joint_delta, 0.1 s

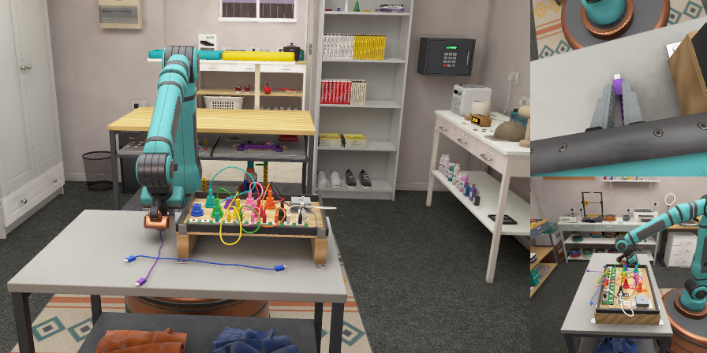R joints -25 3 116 1 98 2, 460 194 22, -56 -23 -80, -38 92 0, 12. Camera 1610 1023 568, -87 -39 -29, -42 91 2

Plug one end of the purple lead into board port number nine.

R504482472493534491489
